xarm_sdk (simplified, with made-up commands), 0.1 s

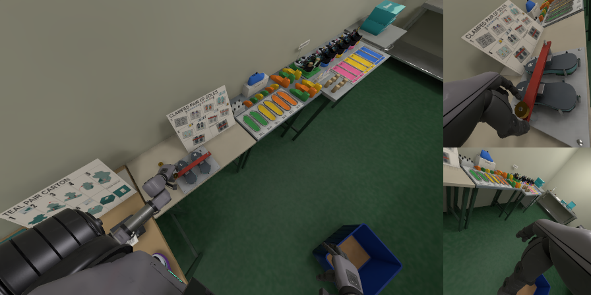R 296 -373 251, 0 0 -100, 100 0 0, 96, tips 15 -12 123, 26 105 124, 5 106 125, -16 106 122, -40 102 103. L 267 393 95, 0 0 -100, -89 -46 0, 29, tips 15 -16 125, 23 -77 126, 5 -44 71, -11 -41 63, -27 -37 58. Base. Head 32 64. Camera 213 33 949, 37 23 -90, 53 -85 0
right.set_servo_cartesian([296.2, -372.8, 251.1, -180.0, 0.0, 90.0])
right.set_gripper_position(850)
right.move_thumb(15.0, -12.1, 123.1)
right.move_index(25.9, 105.4, 124.4)
right.move_middle(5.0, 106.3, 125.3)
right.move_ring(-16.1, 106.2, 121.7)
right.move_little(-39.7, 102.0, 103.2)
left.set_servo_cartesian([266.8, 392.7, 94.6, -179.8, 0.1, -62.6])
left.set_gripper_position(260)
left.move_thumb(15.2, -15.9, 124.7)
left.move_index(23.1, -76.6, 125.8)
left.move_middle(5.0, -44.0, 70.5)
left.move_ring(-11.5, -41.0, 62.8)
left.move_little(-27.0, -37.3, 57.6)
base.move(0.0, 0.0, 0.0)
head.move(31.9, 63.9)

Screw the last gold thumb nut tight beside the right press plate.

right.set_servo_cartesian([296.1, -372.8, 251.0, -180.0, 0.0, 90.0])
right.move_thumb(15.0, -12.0, 123.1)
left.set_servo_cartesian([267.2, 395.9, 108.2, -179.8, 0.1, -60.8])
left.set_gripper_position(246)
left.move_thumb(15.1, -16.3, 124.8)
left.move_index(22.9, -76.2, 125.7)
left.move_middle(5.0, -43.5, 73.9)
left.move_ring(-11.5, -40.4, 65.7)
left.move_little(-27.3, -37.4, 58.8)
